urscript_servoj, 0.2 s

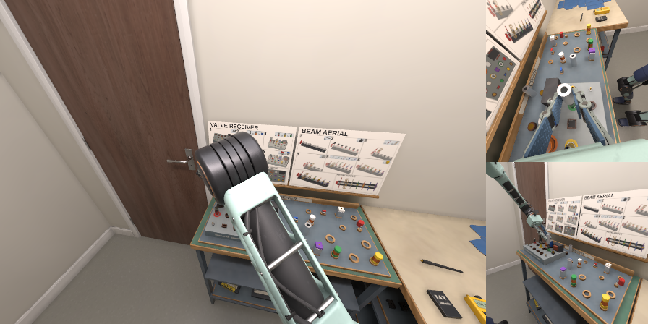R joints -51 44 -15 88 -32 72 130, 505 170 166, 18 -69 -70, -97 -26 0, 26. Torso joints 377. Base. Camera 8 151 714, 82 15 -55, 18 -98 0
servoj([-0.8861, 0.7755, -0.2616, 1.5379, -0.5621, 1.2540, 2.2704])
rq_move(207)
set_torso([0.377])
set_base([0.000, 0.000, 0.0000])

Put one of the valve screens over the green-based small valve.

servoj([-0.8846, 0.7836, -0.2619, 1.5402, -0.5618, 1.2448, 2.2749])
rq_move(253)
